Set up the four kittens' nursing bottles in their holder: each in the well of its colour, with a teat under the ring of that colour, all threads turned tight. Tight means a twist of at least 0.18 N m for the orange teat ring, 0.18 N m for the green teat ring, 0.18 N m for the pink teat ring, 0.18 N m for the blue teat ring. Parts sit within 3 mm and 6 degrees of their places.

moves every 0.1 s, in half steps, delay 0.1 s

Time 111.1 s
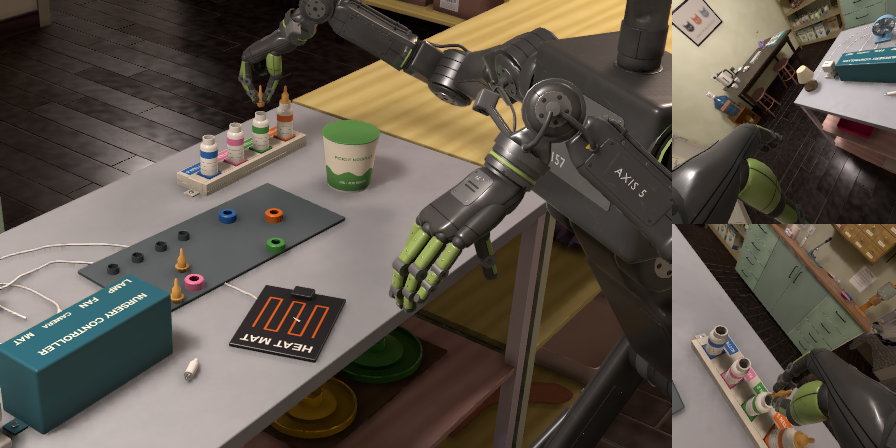C529 R471712758501600500403501526004t515538624i523556625m506559625r490543556l478542551e563691741 L535662514499600500590500543096t515512623i521394624m504394625r487393622l472396602e616654494

hold
R502496499
hold
R502500499
R501504497
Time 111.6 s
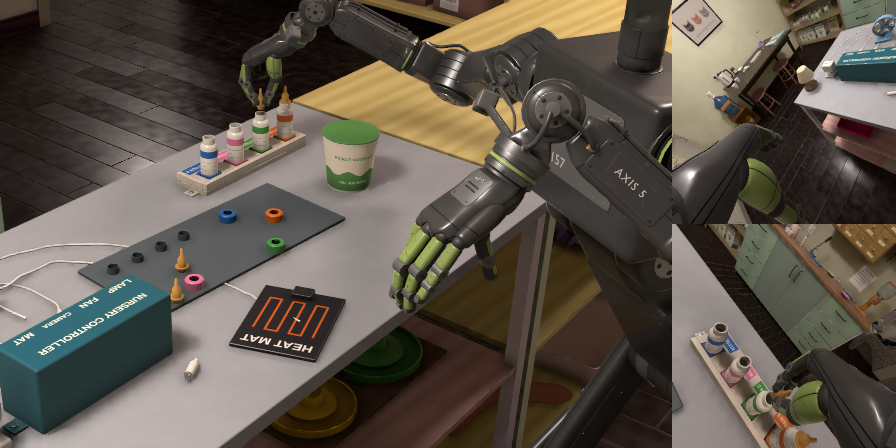C529 R471713758500600500403500526004t515538625i524556625m507559625r490543556l478542551e563691741 L535662514499600500590500543096t515512623i521394624m504394625r487393622l472396602e616654494

R501508497
R504508498
R504506498
R502506499
R502508499
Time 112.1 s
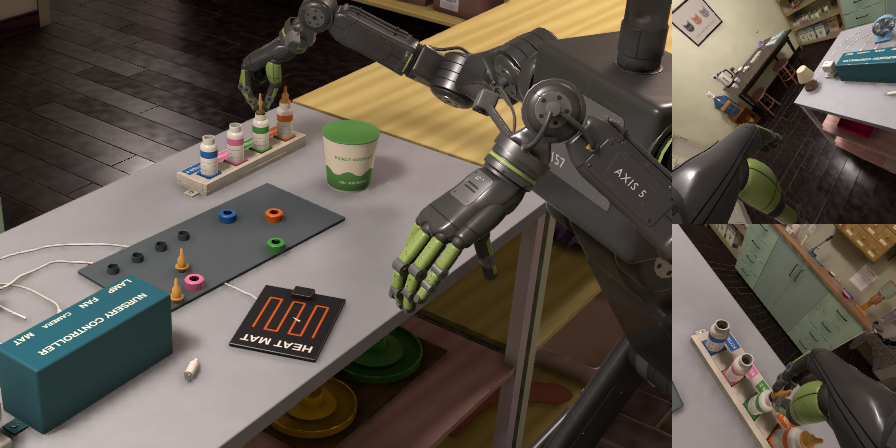C529 R470716758501600500403500526004t515538625i524556625m507559625r490543556l478542551e564692740 L535662514499600500590500543096t515512623i521394624m504394625r487393622l472396602e616654494

R504508498t502507497
R504508498
R504510498
R502496499500500500500t502510497i498495498m499497499
R504496498t502512497
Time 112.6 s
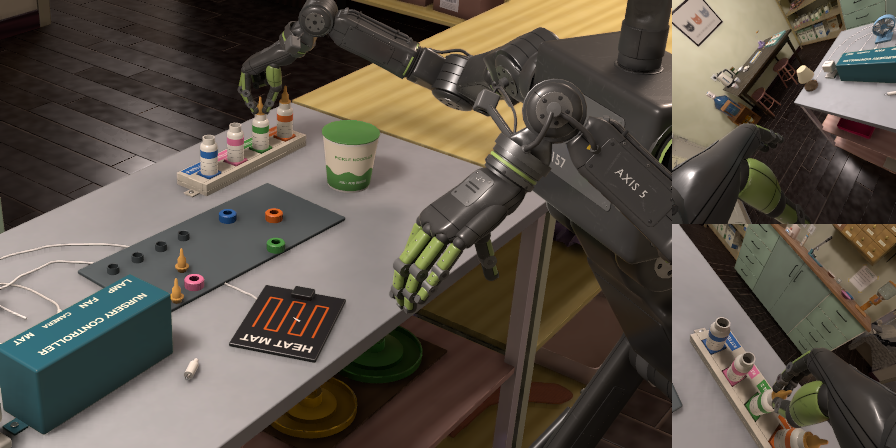C529 R470717758500600500403500526004t516538624i524556625m506559624r490543556l478542551e564693740 L535662513499600500590500543096t515512623i521394624m504394625r487393622l472396602e616654494

R502498499t502511497i498494498
hold
hold
hold
Rt502509497
Rt501504499i499497499m500499500
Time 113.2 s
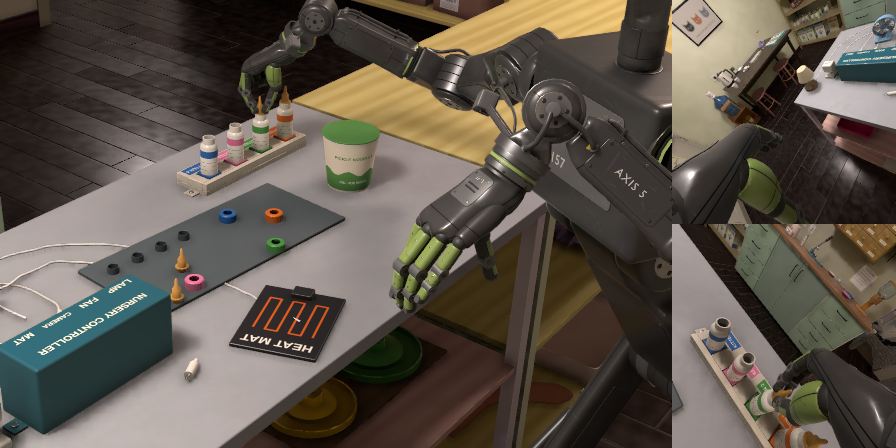C529 R470717758500600500403500526004t516538624i523556625m506558624r490543556l478542551e564693740 L535662514499600500590500543096t515512623i521394624m504394625r487393622l472396602e616654494

R504496498t500499500i500501500m500501500
Rt500498500i500503500m500503500
R502496499t500496500i500504500m500505500
R502494499t500488500i500511500m500511501r500499502l500499502
R502490499t500490500i500511500m500512501r500499504l501498503
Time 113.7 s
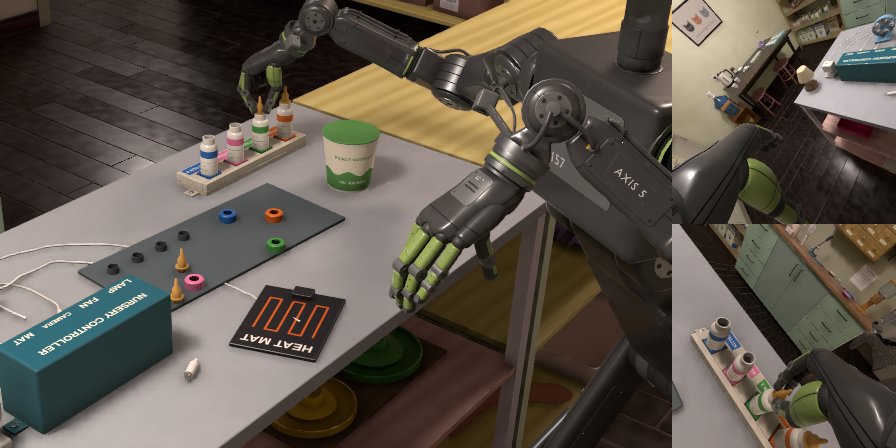C529 R470717758500600500403500526015t516533625i523561625m506564625r490542556l478541552e564693740 L535662514499600500590500543096t515512623i521394624m504394625r487393622l472396602e616654494

R501476497i500507500m501505501r500497505l501498506
R499464487m501499500r500499506l500500504
R492462458500496500500i500499500l500500503
R486468428500492500500m500498500r500501503l500500502
R481486408500492500500r500500502
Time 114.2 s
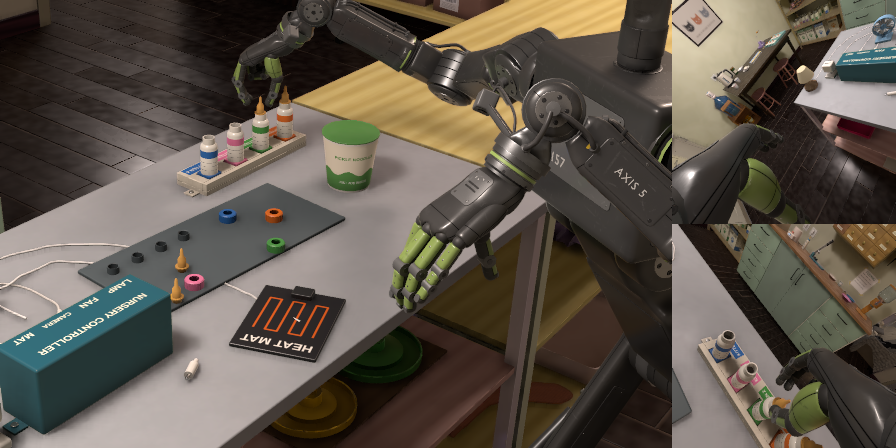C529 R468710750500600500403500523027t515526624i523568625m507568625r490541564l478540557e561690741 L535662514499600500590500543096t515512623i521394624m504394625r487393622l472396602e616654494

R481504397500492500500r500500502l500500501
R479512393500490500500l500500501
R479514393498490501500r500500501e478480501
R480514395498492501500
R480514395498492501500l501499501
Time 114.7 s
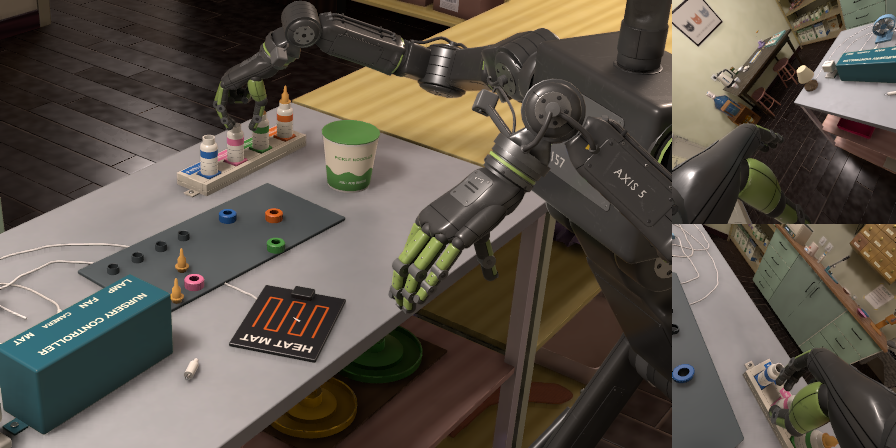C529 R461714718500600500401500514027t515526624i523568625m506568625r490540566l478540559e555685740 L535662514499600500590500543096t515512623i521394624m504394625r487393622l472396602e616653494

R479512398498492501500
R481512401500492500500
R484512409500492500500
R485512417498494501500e458522468
R483512416498492501500e456564450
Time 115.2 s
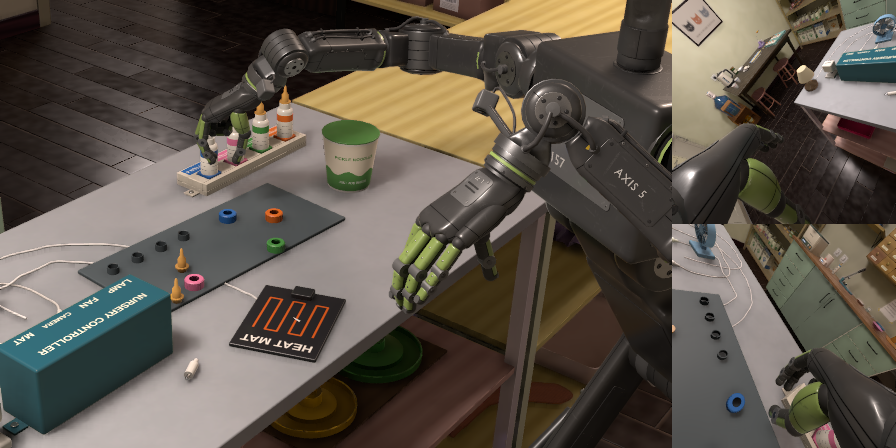C529 R456717696501600500400500508027t515526624i523568625m506568625r490540566l479539560e543679737 L535662513499600500590500543096t515512623i521394624m504394625r487393622l472396602e616653494

R479516404498490501500e449568435
R478514396499492503500e446558428
R479514393501492502500
R479514393500490500500
R479514393500490500500
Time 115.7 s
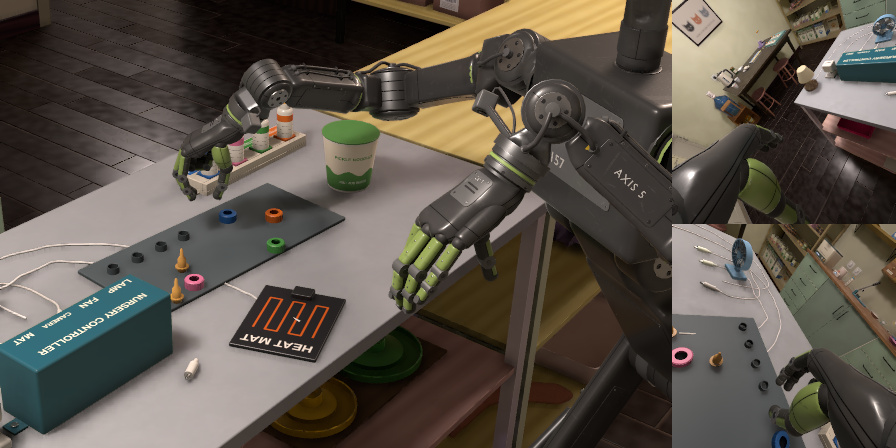C529 R450722668500600500400500499027t515526624i523568625m506568625r490540566l479539560e529694717 L535662513499600500590500543096t515512623i521394624m504394625r487393622l472396602e616653494

R480516400501492502500
R484516413501492502500
R488516433498492501500
R492516458498494501500
R497514477
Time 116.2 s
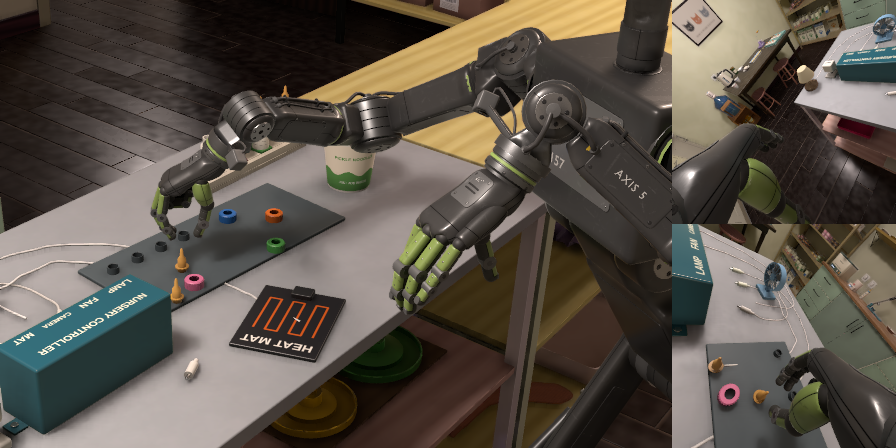C529 R445728646500600500400500492027t515526624i523568625m506568625r490540566l479539560e522699701 L535662513499600501590500543096t515512623i521394624m504394625r487393622l472396602e616653494

hold
hold
R502498504500498500500
hold
hold
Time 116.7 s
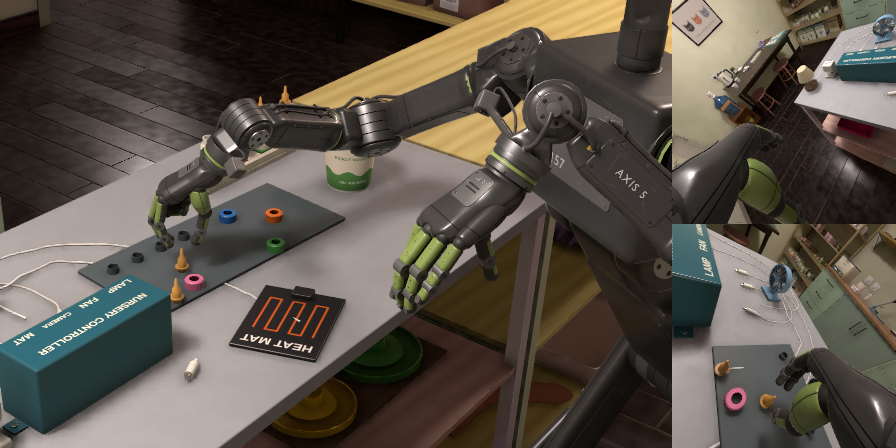C529 R445728645500600500400500491027t515526624i523568625m506568625r490540566l479539560e522700700 L535662513499600500590500543096t515512623i521394624m504394625r487393622l472396602e616653494

R502510499t500503500i500499500m500499500
R503524501t500507498i500497499m500496499r500500499l500501498
R503538501t500503499i500498499m500498499r499500500l500500499
R502540499t499499500i501500500m500499500r500500501l500500501
R502534499i500501501m500501501r500500501l500500501
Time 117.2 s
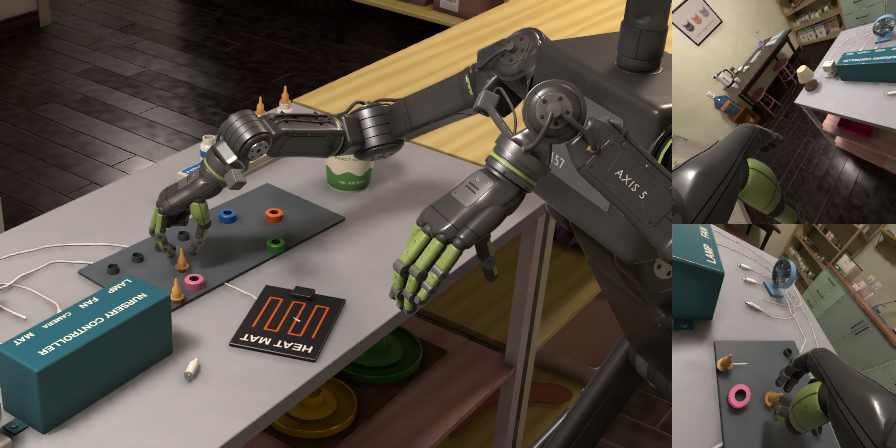C529 R445736645500600500400500491020t515530623i524565625m506565625r490540566l479539559e524702700 L535662513499600501590500543096t515512623i521394624m504394625r487393622l472396602e616653494

R502518499
R503506501
hold
R501498502
hold
Rt500504501i500494500m500494500
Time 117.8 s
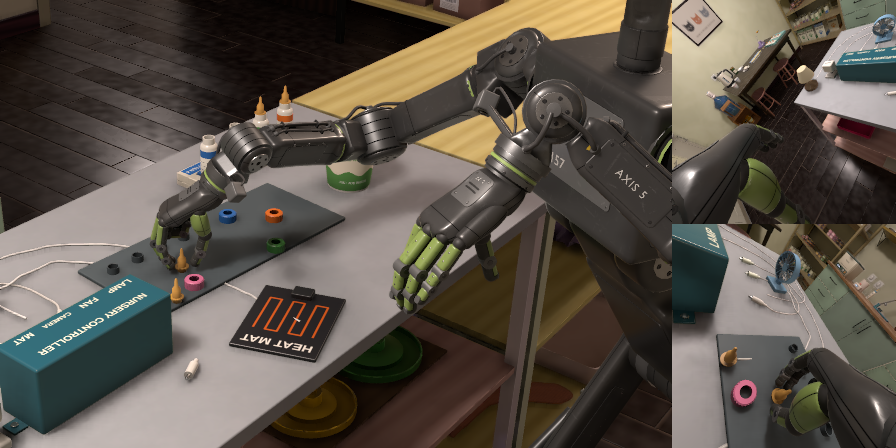C529 R445739645500600500400500491023t515528624i523566626m506566626r490540566l479539560e525703700 L535662513499600501590500543096t515512623i521394624m504394625r487393622l472396602e616653494

R503498501500504500500
R503498501500506500500t500505500i500494500m500494500
Rt500506500i500494500m500494500
Rt500506500i500494500m500497500
Rt500502499i500498499m500499499
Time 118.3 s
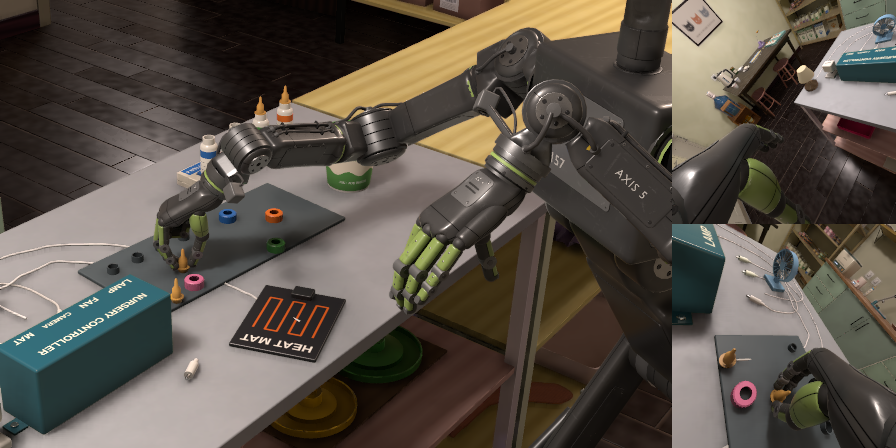C529 R445739645500600500400500493010t515533625i524558626m506559626r490540566l479539560e524703699 L535662513499600501590500543096t515512623i521394624m504394625r487393622l472396602e616653494

Rt501505498i499497498m500497498r500500499l500500499
Rt501510496i499496497m500495497r500500497l500500497
Rt501511496i499495498l501500497
Rt501512496i499494498m499494497r500500497
Rt501510497m499493497r500500497l501501498
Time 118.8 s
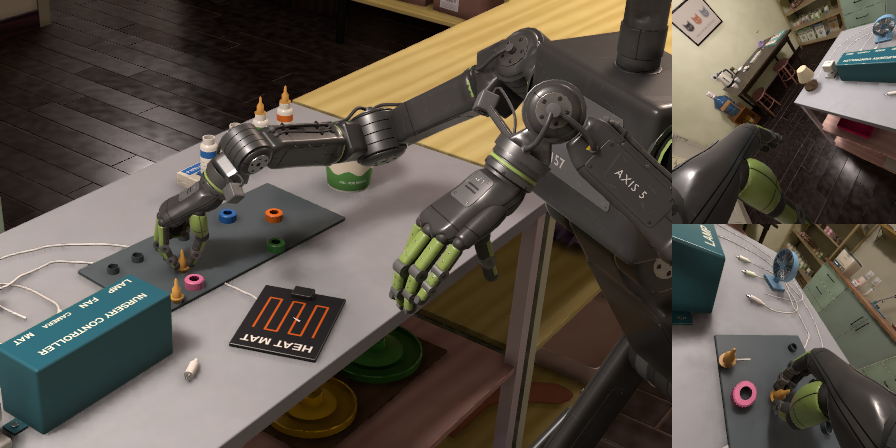C529 R445739645500600500400500493007t515536624i524558625m506559625r490540563l479539557e525703699 L535662513499600501590500543096t515512623i521394624m504394625r487393622l472396602e616653494

Rl500500498
R503494501r500500497l500500498
R503480507500498500500m500495498r500500497l500500498
R504464520500496500500
R509456546r500501497l500501498
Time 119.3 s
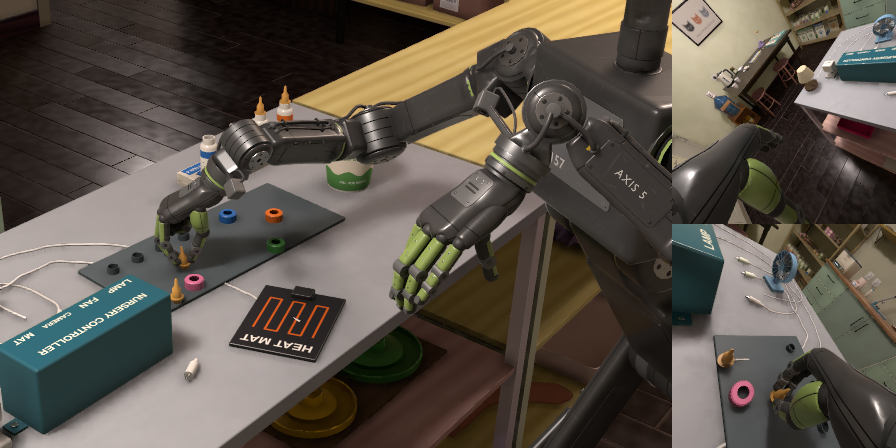C529 R445735647500600500400500492006t515536624i524557625m506557625r490540559l479540554e524702701 L535662513499600501590500543096t515512623i521394624m504394625r487393622l472396602e616653494

R513456573500502500500
R515460589498506501500e522468569
R515464598498508501500m500495497r499501499l500501499
R515466603500508500500
R517468602500506500500
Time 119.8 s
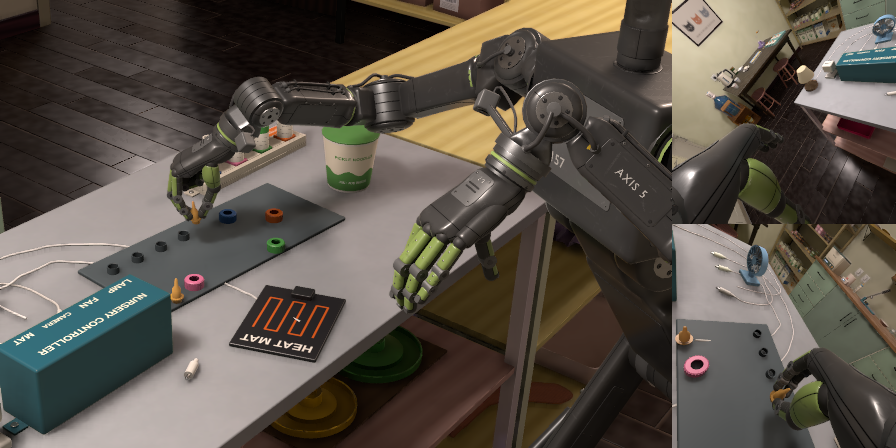C529 R449724674500600500400500497006t515536624i524557625m506557625r490542557l478541552e531693720 L535662514499600500590500543096t515512623i521394624m504394625r487393622l472396602e617653494

R517468602500506500500i499495499r500501499l500501499
R517468602500506500500
R517468602500506500500
R517468602500508500500
R516468596e541460539
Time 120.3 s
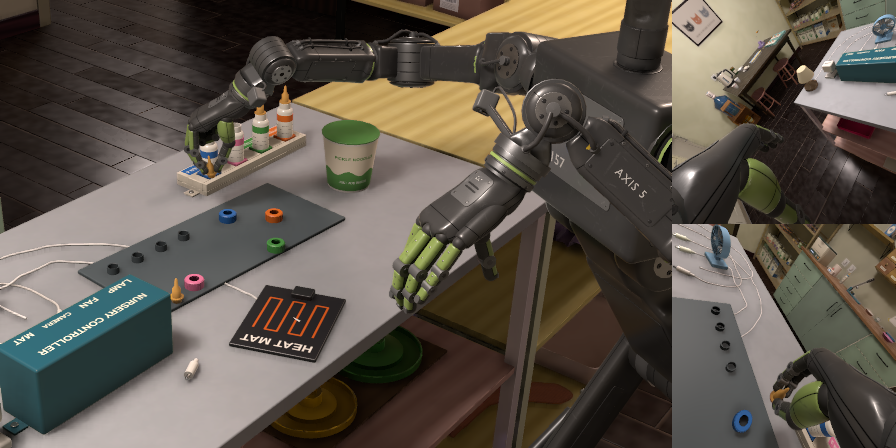C529 R453716702499600500400499504006t515536624i524557625m506557625r490542556l478542551e543677737 L535662514499600501590500543096t515512623i521394624m504394625r487393622l472396602e616653494

R516468591502506499500e536498521
R518472595501506497500
R518468599500506500500
R517470602500508500500
R517474604502508499500
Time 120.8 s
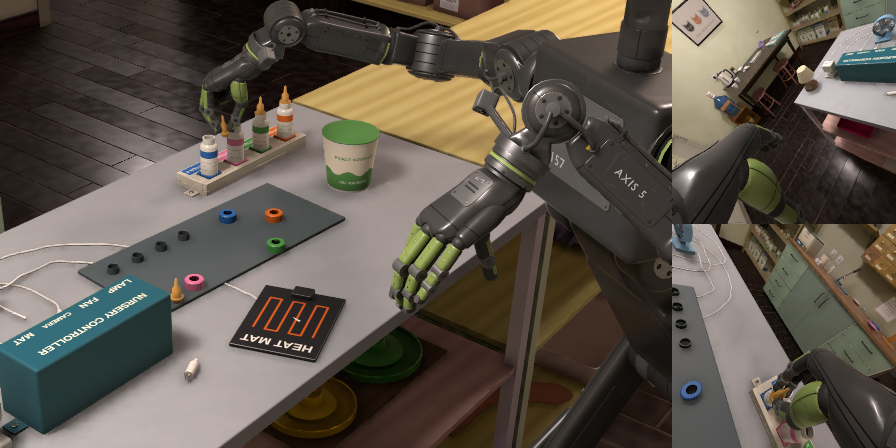C529 R456710726500600499400500509006t515536624i524557625m506557625r490542556l478542551e552681741 L535662514499600500590500543096t515512623i521394624m504394625r487393622l472396602e616654494

R514488592502506499500
R513506573500506500500
R509518546502506499500
R504524520503504501500
R502514504
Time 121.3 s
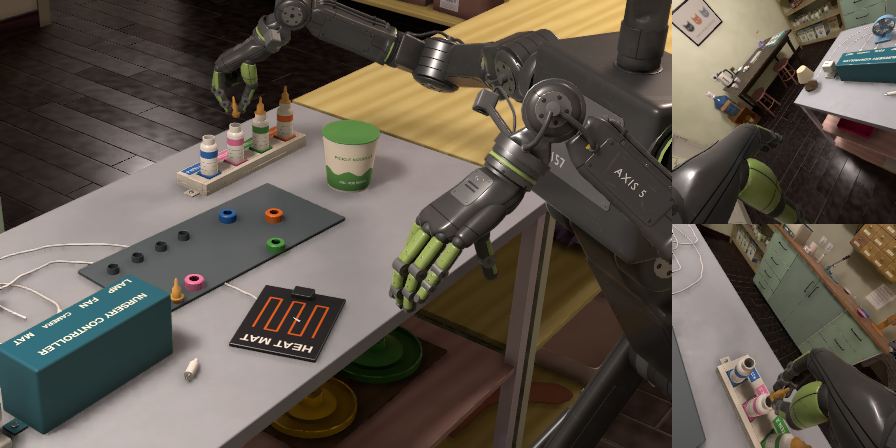C529 R459712743500600500401500514006t515536624i524557625m506557625r490542556l478542551e555685740 L535662514499600500590500543096t515512623i521394624m504394625r487393622l472396602e616654494

R504504498
hold
Rt500509497m500494497r500501500
R502496499
hold
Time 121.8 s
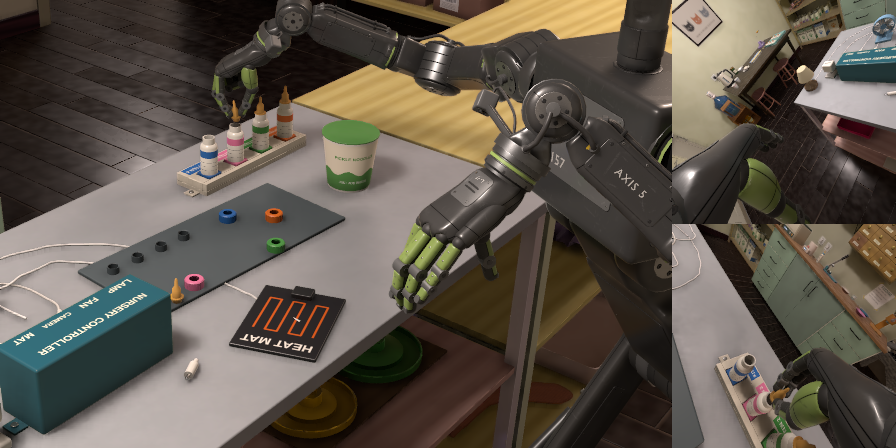C529 R459713743500600500401500514006t514536624i524556625m506557625r490543556l478542551e555686740 L535662514499600500590500543096t515512623i521394624m504394625r487393622l472396602e616654494

R501496497
R503496497
R503494497
hold
hold
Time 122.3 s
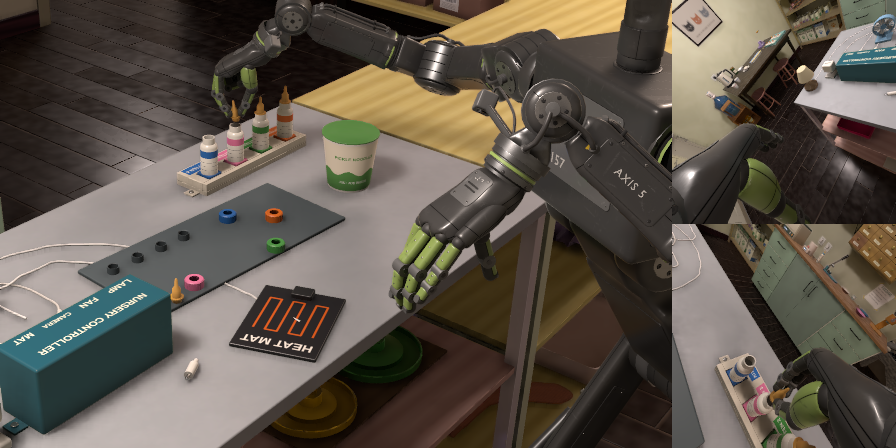C529 R459713743500600500401500514006t514536624i524556625m506557625r490543556l478542551e555686740 L535662514499600500590500543096t515512623i521394624m504394625r487393622l472396602e616654494

hold
R503498501497500503500
R504502505490500513500
R507506506488500518500
R506508504
R503508501
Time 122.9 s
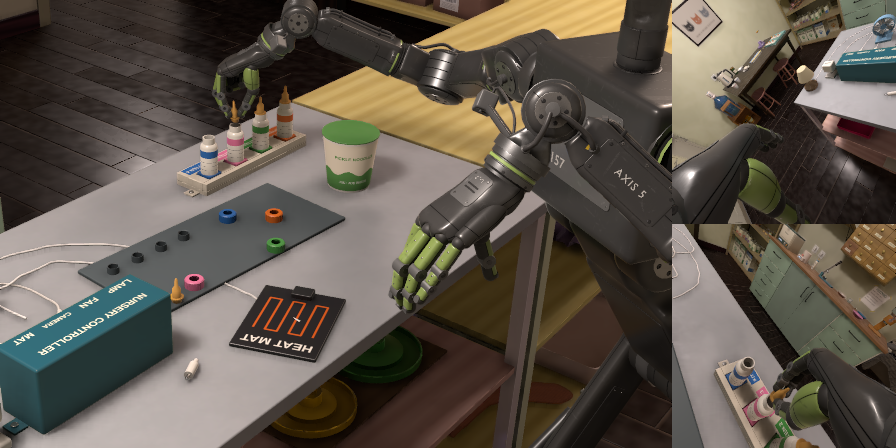C529 R459714743491599494401492514006t514536624i524556625m506557625r490543556l478542551e558692739 L535662514499600500590500543096t515512623i521394624m504394625r487393622l472396602e616654494

R502508499
R502508499
R504508498
R504508498
R504508498
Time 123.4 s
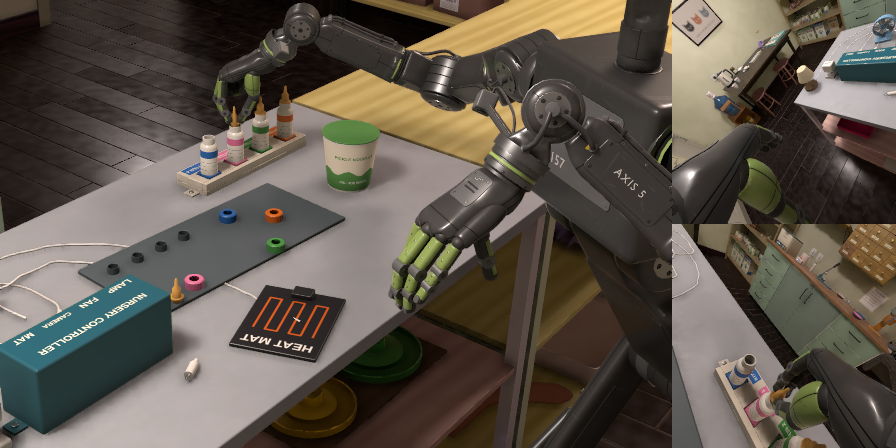C529 R459717743491599494401492514006t514536624i524556625m506557625r490543556l478542551e559693738 L534662514500600500590500543096t515512623i521394624m504394625r487393622l472396602e616654494

R502508499e505498502
R502496499
hold
hold
hold
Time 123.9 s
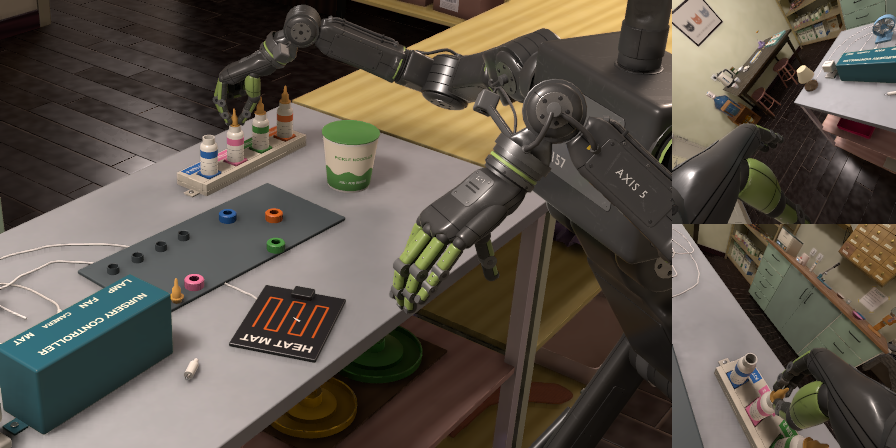C529 R459717743491599494401492514006t514536624i524557625m506558625r490543556l478542551e559692739 L535662514499600500590500543096t515512623i521394624m504394625r487393622l472396602e616654494

R504498498t501508498i499494498
hold
hold
R504498500t500504499i499498499m500497499
Rt500500499i500501500m500501500
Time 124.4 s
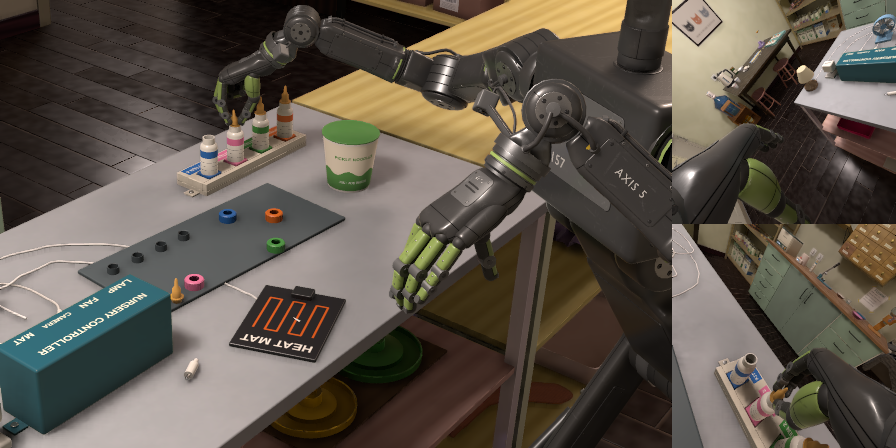C529 R459717743491599494401492514006t514536624i524556625m506557625r490543556l478542551e559692739 L535662514499600500590500543096t515512623i521394624m504394625r487393622l472396602e616654494

R502496499t500498500i500503500m500503500
R502496499t500496500i500504500m500505500
Rt501490501i500510500m500510500r500498502l500499502
R504494498i500511500m500510500r500497504
R502482495504500494500t501495500i500507500m500506500r500498506l501498505
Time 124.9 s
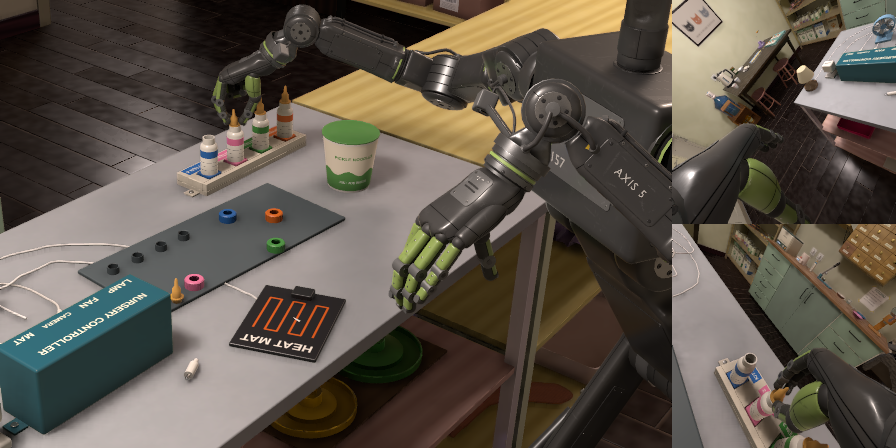C529 R459717743491599494401492514024t515527624i524566625m506567625r490541558l478541552e559692739 L535662514499600500590500543096t515512623i521394624m504394625r487393622l472396602e616654494

R498466490509500485500i500502500m500501500l501497504
R493458470511498486500i500499500r500500503l501498505
R494462442506496493500r500500502l500499504
R496478417501494497500r500500502
R494494402500492500500r500500502
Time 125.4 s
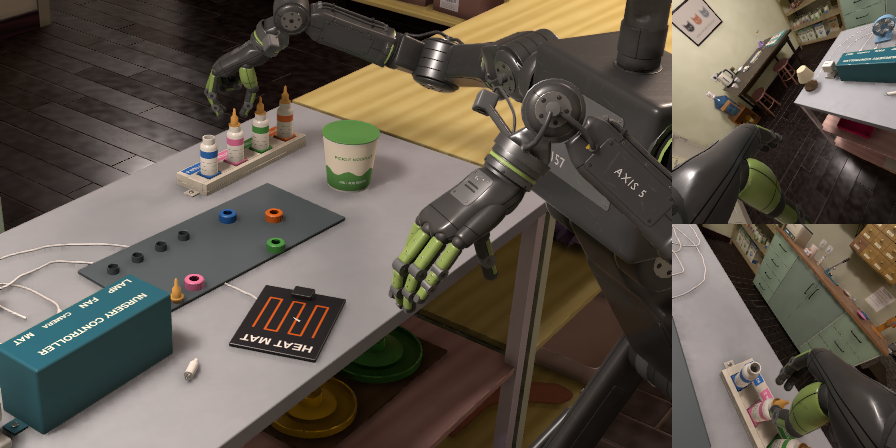C529 R457710732500600500401500511026t515526624i524568625m506568625r490540563l478539559e553683740 L535662514499600500590500543096t515512623i521394624m504394625r487393622l472396602e616654494

R491506397500492500500r500500502
R491510397498492501500r500500502
R491512397498492501500e471474493
R491512397500492500500e464478488
R493514400500492500500e458506475
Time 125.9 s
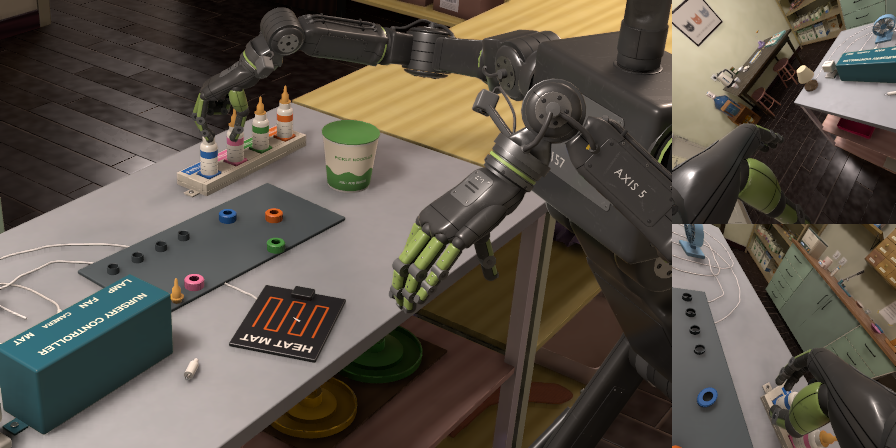C529 R455713706501600500400501504026t515526624i524568625m506568625r490540566l478539559e545676739 L535662514499600500590500543096t515512623i521394624m504394625r487393622l472396602e616654494

R492514398498492501500
R493514396498490501500
R491512395500490500500
R491514395500492500500
R491514397501492502500
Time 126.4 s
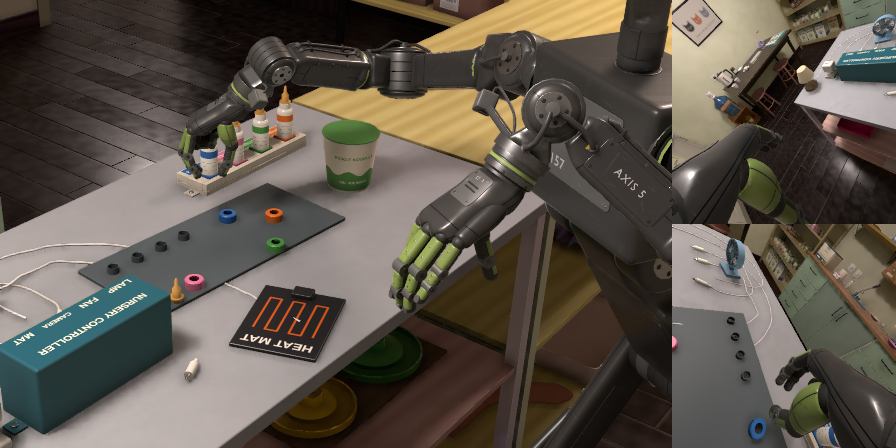C529 R452717678501600500400501496026t515526624i524568625m506568625r490540566l478539559e532689724 L535662514499600500590500543096t515512623i521394624m504394625r487393622l472396602e616654494

R492512398499492503500
R492512398498492501500
R492514398500492500500
R492514398500492500500
R491514397500492500500
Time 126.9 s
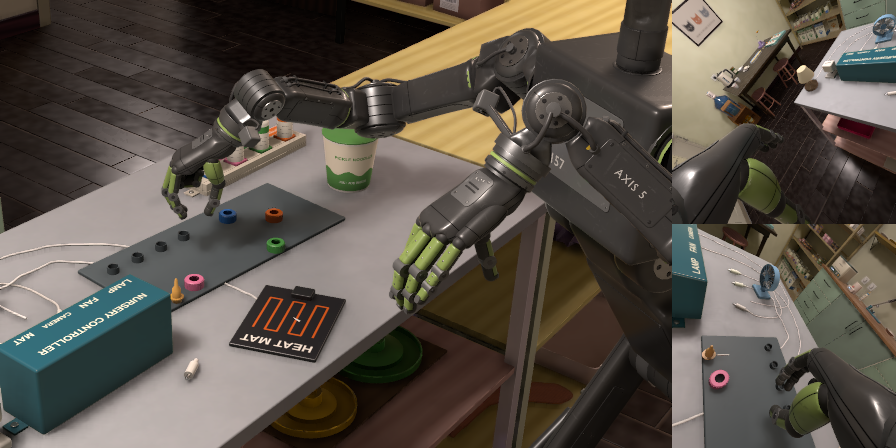C529 R449722647500600500401500488026t515526624i524568625m506568625r490540566l478539559e522697704 L535662513499600500590500543096t515512623i521394624m504394625r487393622l472396602e616654494

R492514398500492500500
R492514407499492503500
R493516420499492503500
R496516443500494500500
R498514466500496500500
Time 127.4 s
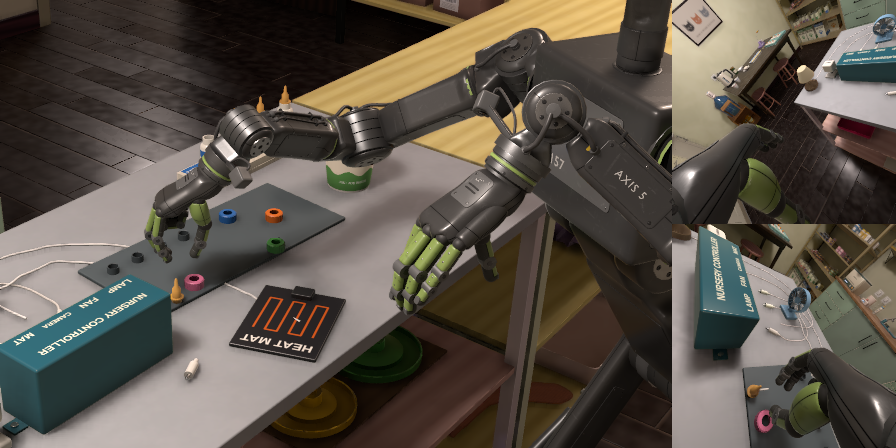C529 R446727624500600500402500481026t515526624i524568625m506568625r490540566l478539559e517700685 L535662513499600501590500543096t515512623i521394624m504394625r487393622l472396602e616654494

R500510485498496501500
hold
R503500501
hold
hold
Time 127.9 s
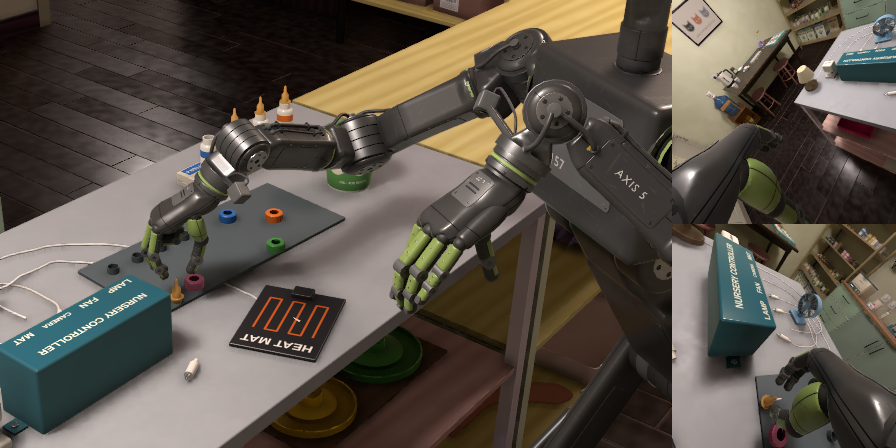C529 R446728621500600500402500479026t515526624i524568625m506568625r490540566l478539559e517700684 L535662513499600501590500543096t515512623i521394624m504394625r487393622l472396602e616654494

R501498502
R501500502t500499500
R501512502t500504500i499498500m500498500r500500499
R501526502t500499500i499500500m500501500r500499500
R501538502t500503500i500498500m500498500r500500499
R501540502t500499500i501500500m500500501r500500501
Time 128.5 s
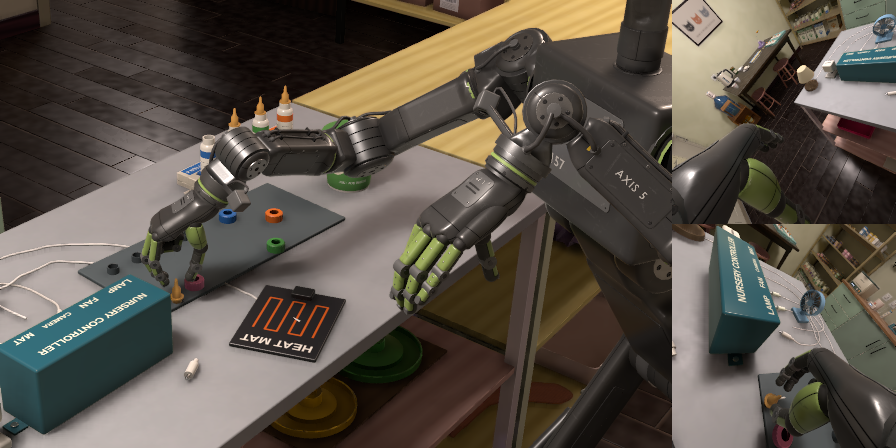C529 R446735622500600500402500479024t515528624i523567625m506567625r490540565l478539559e518702684 L535662513499600501590500543096t515512623i521394624m504394625r487393622l472396602e616654494

R501532502t500504500i500498500m500498500r500501500
R501518502t501508498i499496499m500496498r500500497l501501498
Rt500499501i499500500m500500499r500500501l501500500
Ri500501500m500501500r500500501
hold
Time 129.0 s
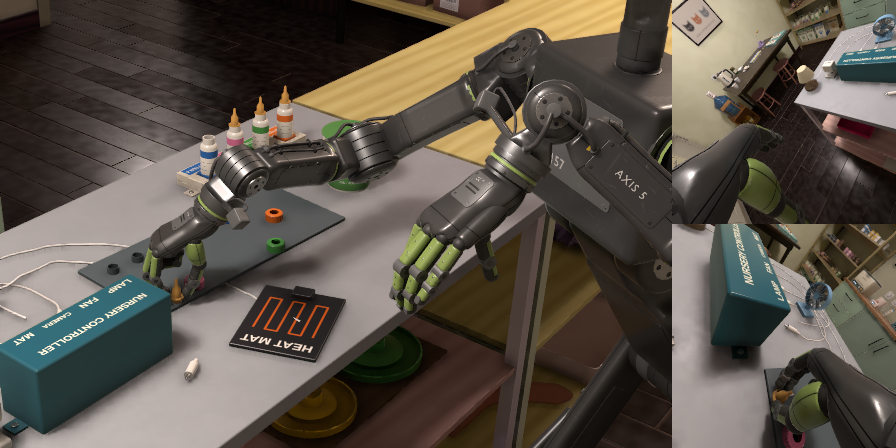C529 R446739622500600500402500479021t515529624i523565625m506566624r490540566l479539559e520704684 L535662513499600501590500543096t515512623i521394624m504394625r487393622l472396602e616654494

Rt500498500m500501501
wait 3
R502500504
hold
hold
Rt500501500m500499500
R503496501500504500500t500505500i500496500m500495500
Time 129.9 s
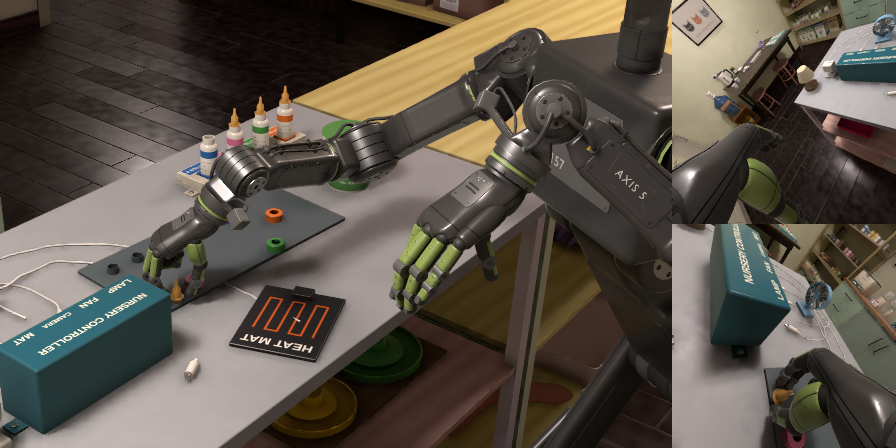C529 R446739622500600500402500479024t515527624i523566625m506567625r490540566l479539559e520704684 L535662513499600501590500543096t515512623i521394624m504394625r487393622l472396602e616654494

R503496501500506500500
Rt500505500i500496500m500495500
Rt500504500i500496500m500495500
Rt500504500i500496500m500495500
Rt500504500i500496500m500494500
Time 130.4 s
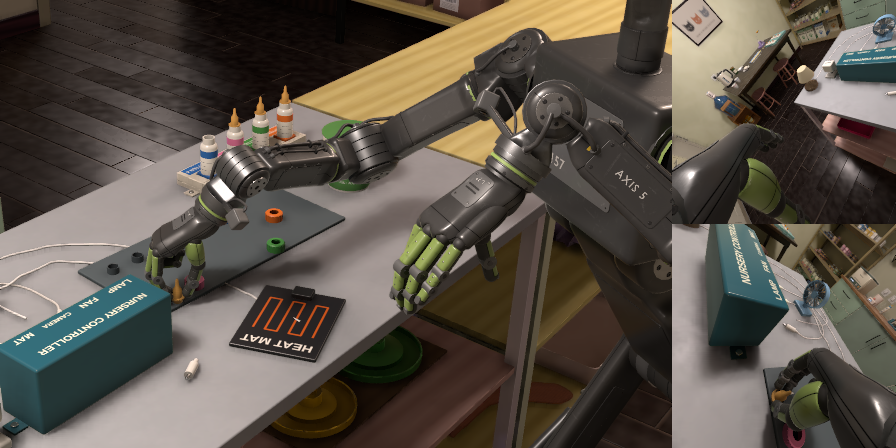C529 R446739622500600500402500482012t515533625i523560625m506560626r490540566l479539559e520704683 L535662513499600501590500543096t515512623i521394624m504394625r487393622l472396602e616654494

Rt500500499i500495500m500500499
Ri500495500m500500499
Ri500495500
Rt500503499i500500499m500497499
Rt501508499i499498499m500495499r500500499l500500499
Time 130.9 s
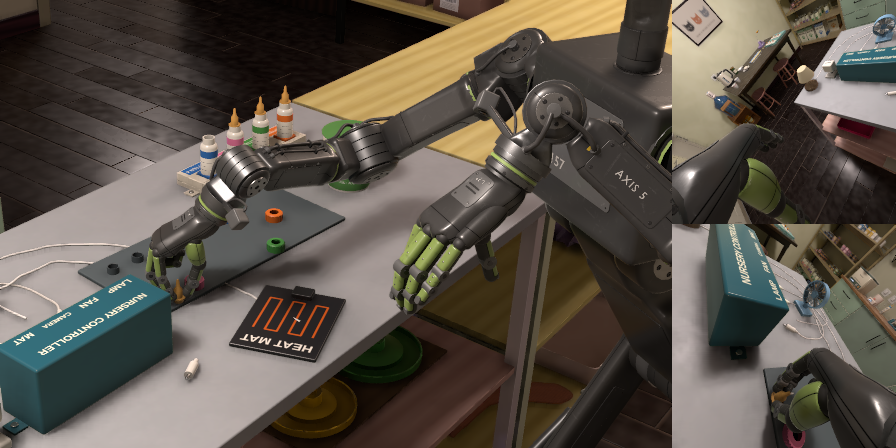C529 R446739622500600500402500482010t515532624i524555626m507560625r490540566l479539559e520704683 L535662513499600501590500543096t515512623i521394624m504394625r487393622l472396602e616654494

R501496502t501509498i499498498m499495498r500500497l500500497
R501482502500498500500
R501464506500496500500i500497499r500500497e490482507
R502444523t500507498m500495498r500500497l501501498e487474521
R501436548500504500500l501501498
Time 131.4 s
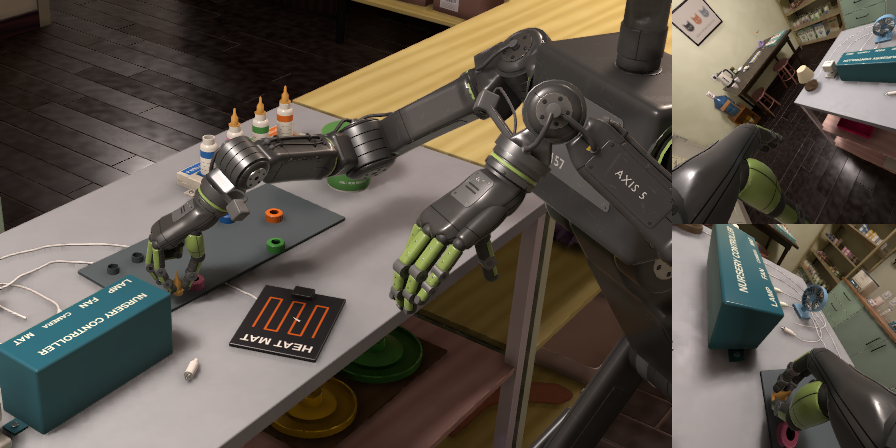C529 R446730625500600500402500481007t515535624i524555625m506559626r490540562l479539556e518701686 L535662513499600501590500543096t515512623i521394624m504394625r487393622l472396602e616653494

R503452575500506500500r500500497l501501498
R503470595500506500500m500494498r500500497l500500498
R503480606500506500500
R503480606500508500500r500501498l500500498
R502480604500508500500
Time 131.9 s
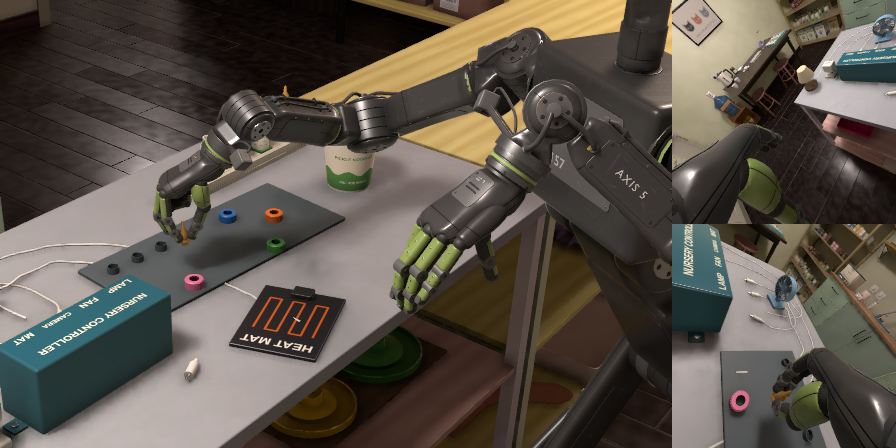C529 R446723651500600500401500487007t515535624i524555625m506558626r491541558l479540553e522697704 L535662513499600501590500543096t515512623i521394624m504394625r487393622l472396602e616654494

R501480602500506500500
R502480604500506500500r499501499l500501499
R504480603500506500500
R504480603500506500500
R503480601500508500500
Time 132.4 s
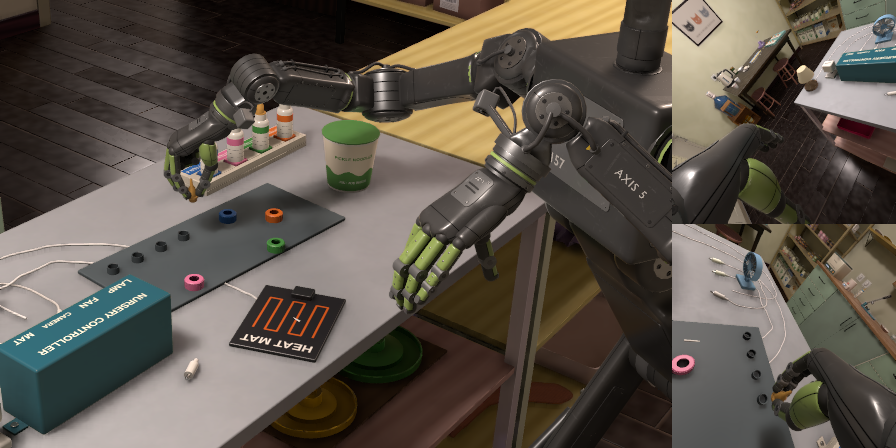C529 R446718679500600500400500493006t515535624i524555625m506558626r490542557l479541552e531690722 L535662513499600501590500543096t515512623i521394624m504394625r487393622l472396602e616654494

R502480604500508500500
R502480604500506500500
R503478601500506500500e531450545
R503478601502508499500t500507498m500495497r500501499l500501500
R504478603502508499500
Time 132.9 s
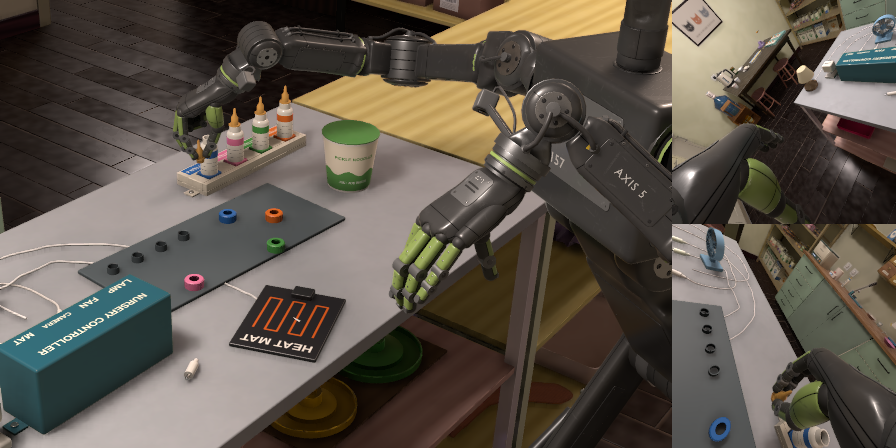C529 R446713708500600500400500500006t515535624i524555625m507558626r490542557l478541551e540677735 L535662514499600500590500543096t515512623i521394624m504394625r487393622l472396602e616653494

R505482601500506500500
R504484588498506501500
R504490573500506500500t501508498m499493497
R504504549502506499500t501509498i499497499
R502512525t501508498i499498499
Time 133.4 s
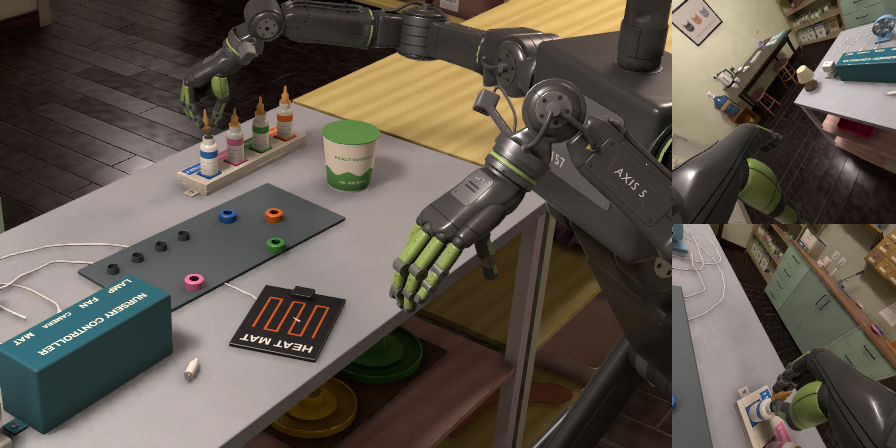C529 R446712727501600500400501505006t515535624i524555625m506558626r490543556l478542551e545670740 L535662514499600500590500543096t515512623i521394624m504394625r487393622l472396602e616653494

R504510509501502502500t501507498m500494497
hold
R504498498
Ri500498500
hold
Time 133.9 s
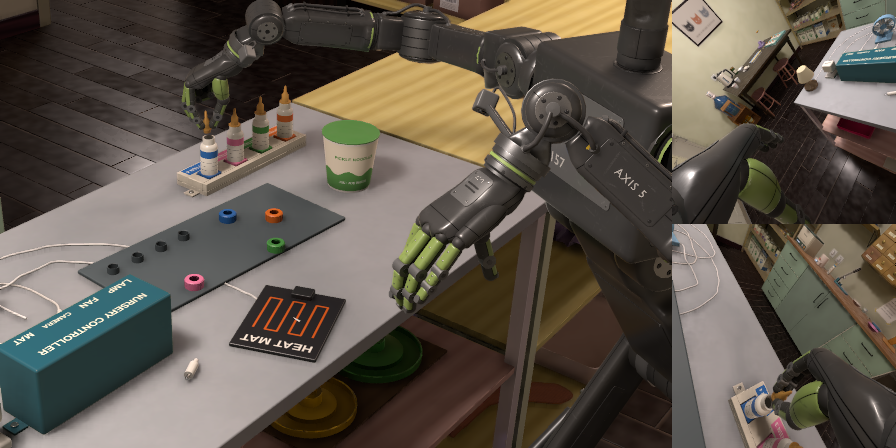C529 R446713728500600500400500506006t515535624i523555625m507559626r490543556l478542551e546671740 L535662514499600500590500543096t515512623i521394624m504394625r487393622l472396602e616653494

hold
hold
R504496498
R505496496
hold
R504496498
